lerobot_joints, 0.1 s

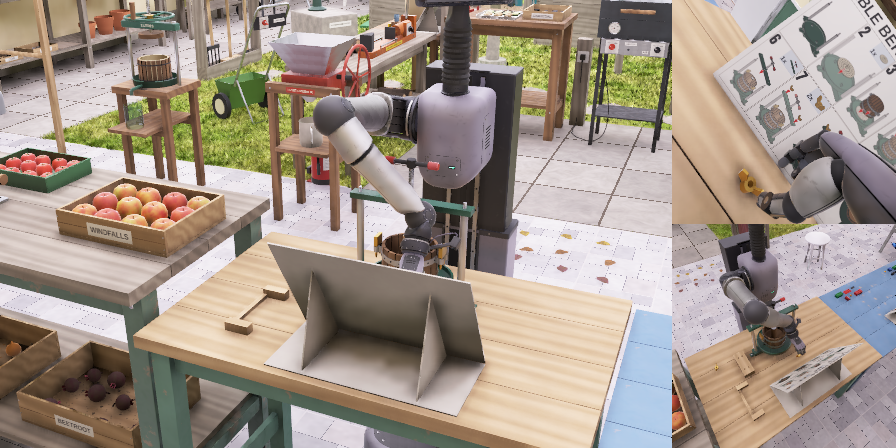R joints 109 8 41 125 38 62 -46, 388 29 62, 0 0 -100, 99 10 0, 21, tips 12 16 105, 13 63 105, 5 36 62, -9 34 55. Torso joints 778. Base. Camera 1837 548 938, -82 -40 -40, -43 90 -2
{"j1.pos": 108.8, "j2.pos": 7.8, "j3.pos": 40.8, "j4.pos": 124.7, "j5.pos": 37.7, "j6.pos": 61.6, "j7.pos": -45.9, "grip.pos": 26, "thumb_x.pos": 12.3, "thumb_y.pos": 16.2, "thumb_z.pos": 104.5, "index_x.pos": 12.7, "index_y.pos": 62.9, "index_z.pos": 105.0, "middle_x.pos": 5.5, "middle_y.pos": 36.4, "middle_z.pos": 62.4, "ring_x.pos": -8.6, "ring_y.pos": 33.7, "ring_z.pos": 55.3, "t1.pos": 778.3, "forward.pos": 0.0, "left.pos": 0.0, "turn_left.pos": 0.0}

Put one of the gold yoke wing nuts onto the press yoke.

{"j1.pos": 107.4, "j2.pos": 7.3, "j3.pos": 40.3, "j4.pos": 123.7, "j5.pos": 36.8, "j6.pos": 61.7, "j7.pos": -45.5, "grip.pos": 26, "thumb_x.pos": 12.4, "thumb_y.pos": 16.1, "thumb_z.pos": 104.6, "index_x.pos": 12.7, "index_y.pos": 63.0, "index_z.pos": 105.0, "middle_x.pos": 5.6, "middle_y.pos": 36.5, "middle_z.pos": 62.0, "ring_x.pos": -8.6, "ring_y.pos": 33.7, "ring_z.pos": 55.6, "t1.pos": 778.3, "forward.pos": -0.1, "left.pos": -0.1, "turn_left.pos": 0.0}
